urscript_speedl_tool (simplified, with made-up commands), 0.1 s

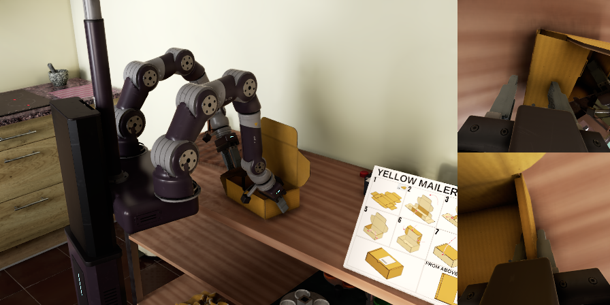R 155 820 1585, 44 85 29, 56 -1 -83, 13. L -4 759 1810, 29 86 -42, 49 -51 -71, 50. Base. Camera 845, -1 36 93, 100 3 0

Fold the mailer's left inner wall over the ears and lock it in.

right: speedl(in_tool([0.000, 0.000, 0.000, 0.00, 0.00, 0.00]), a=5)
right: rq_move(245)
left: speedl(in_tool([0.004, 0.093, 0.073, -0.19, -0.02, -0.01]), a=5)
left: rq_move(118)
set_base([0.000, 0.000, 0.00])
